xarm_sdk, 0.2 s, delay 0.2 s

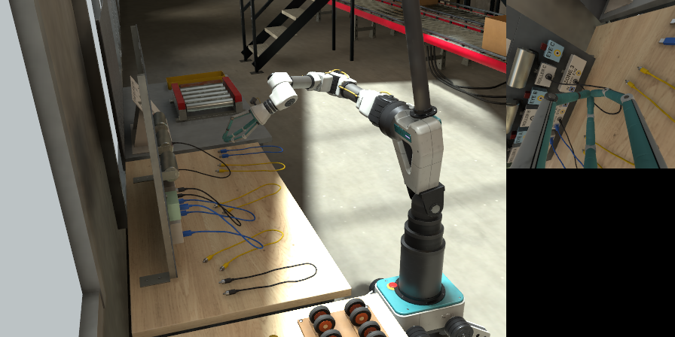R 655 -426 175, 83 -13 -53, -53 10 -84, 0, tips 0 -6 200, 5 3 200, -5 3 200. Base. Camera 963 1562 986, -18 -88 -43, -97 23 -7
arm.set_servo_cartesian([654.9, -425.6, 175.0, -122.3, 1.0, -99.5])
arm.set_gripper_position(0)
arm.move_thumb(0.0, -5.6, 199.9)
arm.move_index(4.8, 2.7, 200.2)
arm.move_middle(-4.9, 2.6, 200.3)
base.move(0.0, 0.0, 0.0)

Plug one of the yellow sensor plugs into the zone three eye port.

arm.set_servo_cartesian([597.7, -457.3, 96.2, -131.4, 0.3, -105.8])
arm.set_gripper_position(1)
arm.move_thumb(0.0, -0.2, 198.3)
arm.move_index(-2.5, -1.8, 197.4)
arm.move_middle(2.4, -1.4, 197.4)
